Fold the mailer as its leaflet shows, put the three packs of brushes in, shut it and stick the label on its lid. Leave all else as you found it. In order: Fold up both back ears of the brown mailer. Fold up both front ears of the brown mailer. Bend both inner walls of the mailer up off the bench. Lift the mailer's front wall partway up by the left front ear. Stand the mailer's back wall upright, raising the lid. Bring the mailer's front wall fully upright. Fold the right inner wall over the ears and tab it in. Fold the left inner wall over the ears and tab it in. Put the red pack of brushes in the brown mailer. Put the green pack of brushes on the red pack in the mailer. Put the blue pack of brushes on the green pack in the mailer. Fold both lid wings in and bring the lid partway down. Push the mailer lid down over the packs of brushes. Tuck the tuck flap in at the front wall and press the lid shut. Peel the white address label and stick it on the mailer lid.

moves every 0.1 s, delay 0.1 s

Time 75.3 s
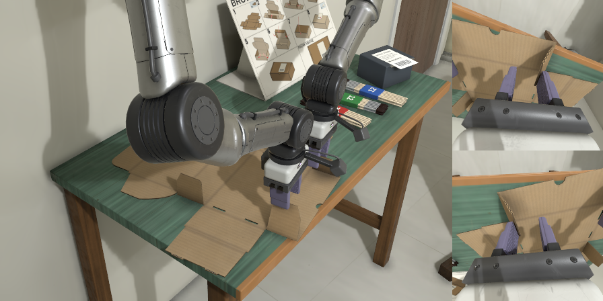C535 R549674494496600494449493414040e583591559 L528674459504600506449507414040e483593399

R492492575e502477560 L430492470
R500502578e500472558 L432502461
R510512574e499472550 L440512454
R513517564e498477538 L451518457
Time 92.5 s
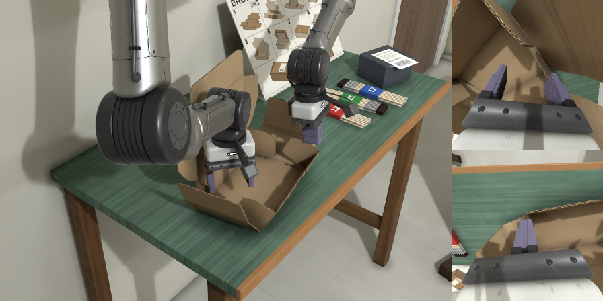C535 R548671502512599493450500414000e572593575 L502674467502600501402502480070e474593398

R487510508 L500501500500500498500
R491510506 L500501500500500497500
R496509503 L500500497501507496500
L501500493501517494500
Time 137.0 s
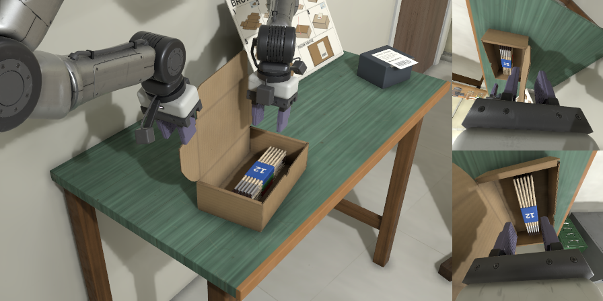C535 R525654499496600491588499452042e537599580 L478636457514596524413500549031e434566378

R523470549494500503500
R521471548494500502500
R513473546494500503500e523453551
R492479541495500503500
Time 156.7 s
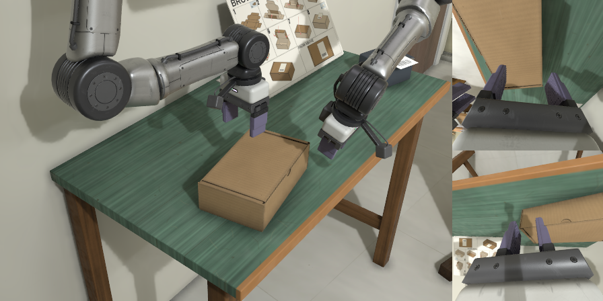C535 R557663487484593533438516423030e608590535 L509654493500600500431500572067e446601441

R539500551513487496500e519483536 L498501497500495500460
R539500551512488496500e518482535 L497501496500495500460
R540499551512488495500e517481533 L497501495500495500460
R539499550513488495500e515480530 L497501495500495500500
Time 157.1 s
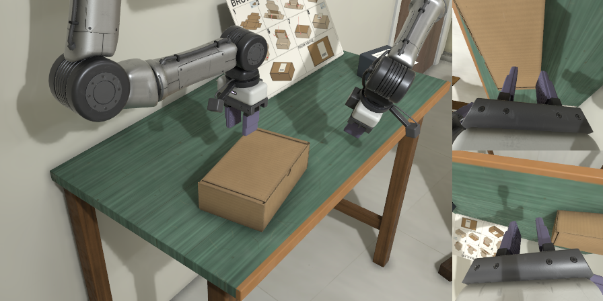C535 R574663509482587546455534418030e617583550 L508654491500600500426500567031e445600439

R539500549513487496500e513480528 L497501495500495500500
R539500549512487496500e511479526 L498501496500495500500
R539499550512488495500e510480524 L497501496500495500500
R539499550513488495500e508481522 L497500496500495500500
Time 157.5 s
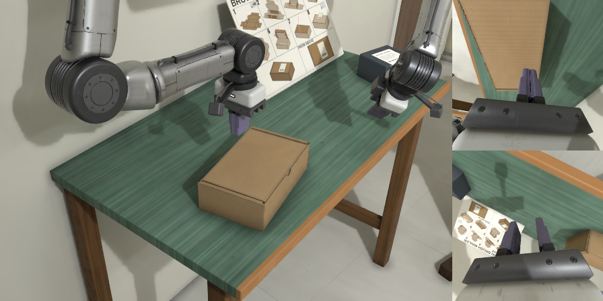C535 R591663530478579557473552419030e622574562 L507655489500600500421500562000e445599436

R538499550513488496500e506483519 L497500495500496500500
R539499550513487496500e505484517 L498501496500496500500
R539499549512487495500 L498501497500496500500
R539499549512488495500 L498501497500496501500
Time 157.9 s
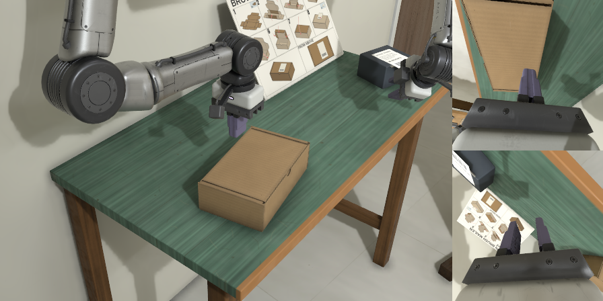C535 R608662551471569567491567427030e625567571 L506655487501600500417500556000e445598434

R538498549512488495500 L498500497500496501500
R538499549513488495500 L499501497500497500500
R538499549513488496500 L499500497500497500500
R537499547512488496500 L498500497500497500500
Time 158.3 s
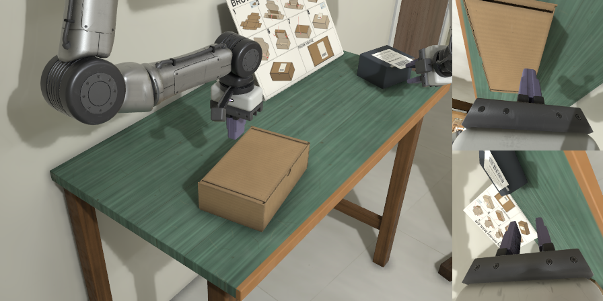C535 R624662572463559572509580440030e627563574 L505655486500600500415500552000e445597432

R536499544511489496500 L499500497500498500500
R529499536509491496500 L498501498500498500500
R520500526507494497500 L499501498500498500500
R511500514504497498500 L499500499
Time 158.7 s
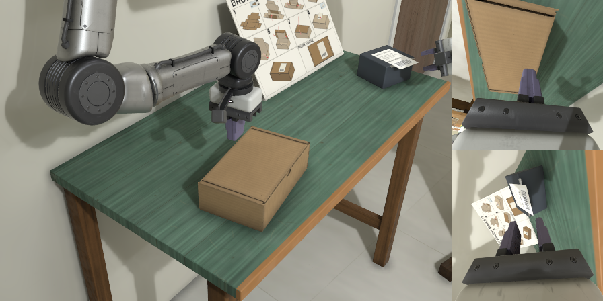C535 R639662590454549574523587456030e625566571 L504655485500600500413500549000e445597430

R505500506
hold
R500501500500500500500
hold
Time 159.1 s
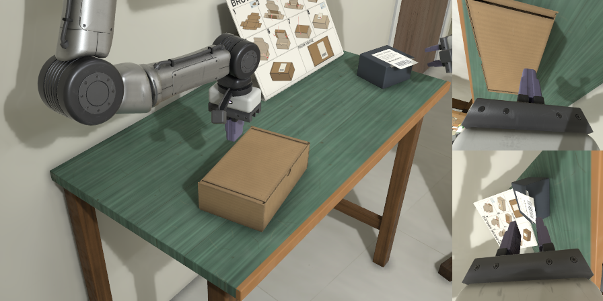C535 R642661594452547574525588460030e625568570 L504655485500600500412500548000e445596430

hold
R490514504
R481526508
R479526511
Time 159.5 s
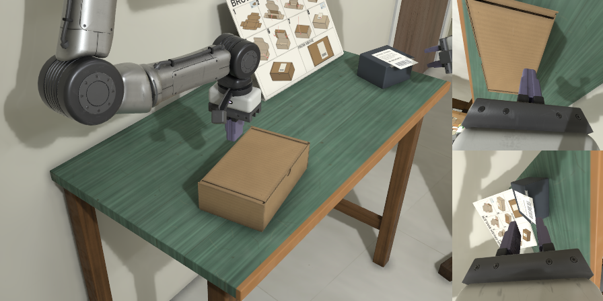C535 R641663594452547574526588460030e623570569 L504655485500600500412500548000e445596430

R486517514
R490508518
R490504517
R490501515
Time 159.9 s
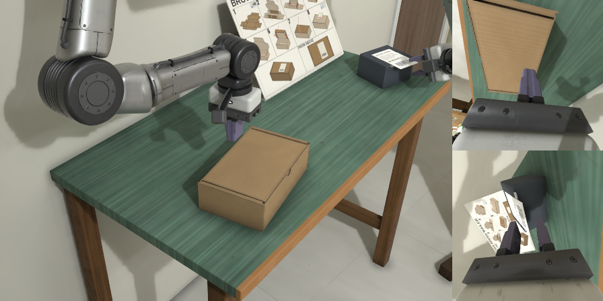C535 R634671599452547574525588460030e618577567 L504655485500600500412500548000e445596430

R493500511500500500470
hold
R499500502
hold
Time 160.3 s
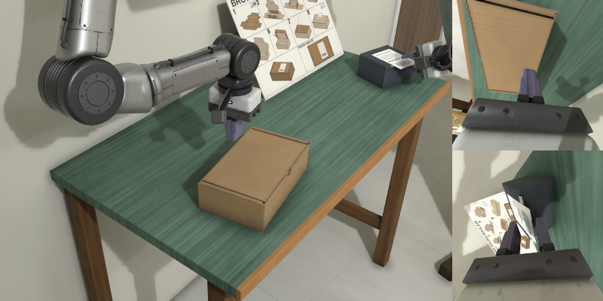C535 R631672605452547574525588460030e617576570 L504655485500600500412500548000e445596430

R500500500
hold
hold
hold
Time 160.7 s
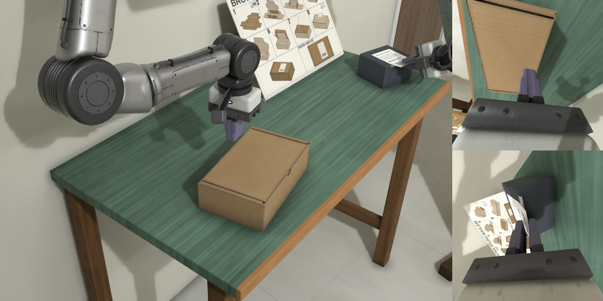C535 R631672605452547574525588460005e617576570 L504655485500600500412500548000e445596430

hold
hold
hold
hold
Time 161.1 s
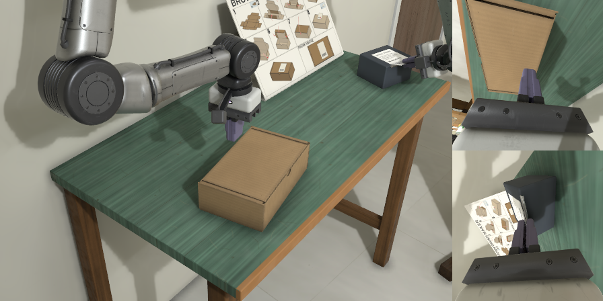C535 R631671605452546575525589461002e617576570 L504655485500600500412500548000e445596430

R500498500
R500492500e505487515
R500485501
R500477500
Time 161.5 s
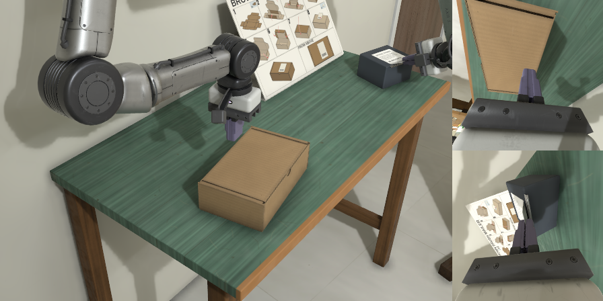C535 R630669606452547574525588461000e618574573 L504655485500600500412500548000e445596430

R498463499
R494455497
R483463485502497502500
R471479469502494503500
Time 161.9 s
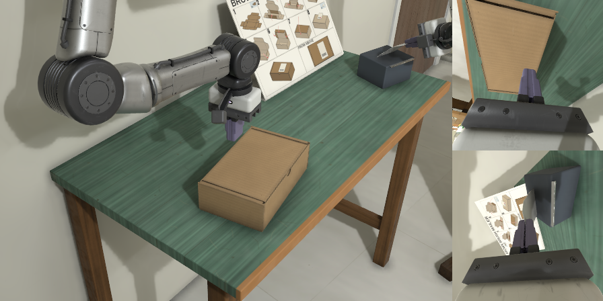C535 R629654605452547574526588461000e625558584 L504655485500600500412500548000e445596430

R460493456502493503500
R456498453503493504500
R455501451504493504500e495518491
R455502450504492504500e493521490
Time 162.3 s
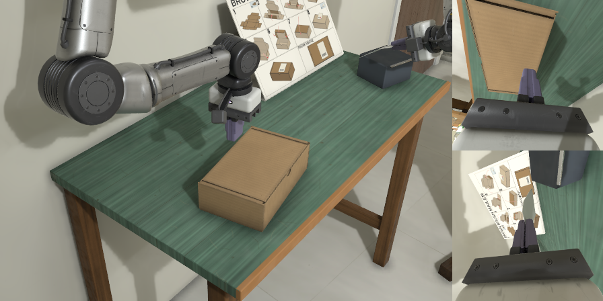C535 R612650587444542571525591466000e627555584 L504655485500600500412500548000e445596430

R455502451503492504500e492522488
R456502451503493504500e492523485
R456502450503493504500e490525484
R455502449503492503500
